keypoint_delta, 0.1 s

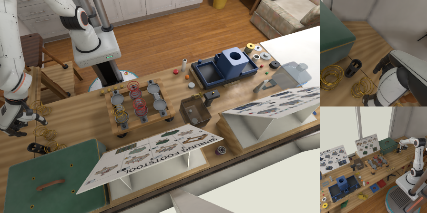R -644 678 237, -1 100 0, -83 -1 -56, 51, tips 21 16 177, 21 116 178, 9 62 106, -14 57 94, -31 56 84. Base. Camera 798, -2 89 46, 100 2 0

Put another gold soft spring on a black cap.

R501501501503500501495500496t500500500i500500500m500500500r500500500l501500499 B500500500
